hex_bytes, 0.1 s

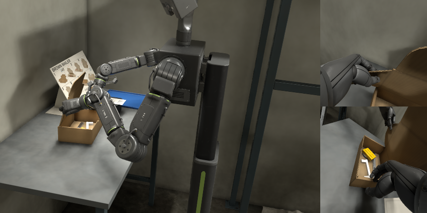R -284 750 1688, 8 100 -6, -50 -1 -87, 24, tips 13 20 105, 20 58 105, 5 54 104, -8 34 56, -18 33 50. L -377 648 1423, -44 62 65, 85 4 53, 3, tips 13 -31 105, 20 -44 106, 6 -49 108, -8 -34 56, -18 -33 50. Base. Camera 1699, 3 39 92, 100 -7 0

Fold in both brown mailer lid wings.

8008008008008008009DC80080080080080080080081780080080080080080080081B8468237ED80280DFA87FC8138018067DE8077FA7DF801800800800800800800800800800
